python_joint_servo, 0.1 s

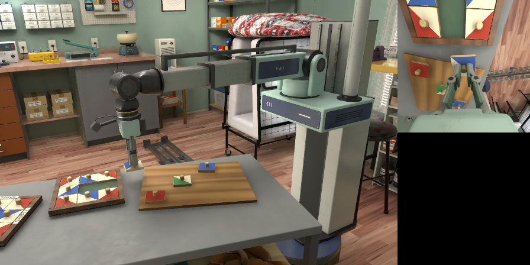R joints -6 91 152 152 0 -91 13, 809 83 75, 0 0 -100, -12 -99 0, 12. Torso joints 582. Base. Camera 1031 948 475, -44 -83 -34, -88 47 -3
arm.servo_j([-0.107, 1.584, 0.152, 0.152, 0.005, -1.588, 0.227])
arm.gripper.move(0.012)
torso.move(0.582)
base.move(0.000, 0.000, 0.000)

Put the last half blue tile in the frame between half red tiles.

arm.servo_j([-0.109, 1.582, 0.183, 0.183, 0.001, -1.584, 0.285])
arm.gripper.move(0.000)
